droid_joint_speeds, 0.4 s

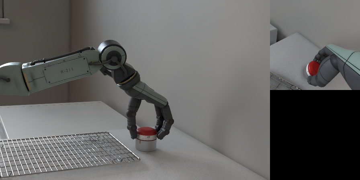R joints 58 24 83 7 -70 -12, 463 -532 961, 0 0 -100, 69 -72 1, 54, tips 20 17 149, 27 91 150, 4 90 150, -16 85 145. Torso joints 766. Camera -576 -879 1300, 92 35 -19, 36 -93 5

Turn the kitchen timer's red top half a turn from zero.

[-0.27, 0.01, -0.02, -0.92, -0.12, 1.51, 0.66, 0.000, 0.000, 0.000, 0.000, 0.000, 0.000, 0.000, 0.000, 0.000, 0.000, 0.000, 0.000, 0.000]
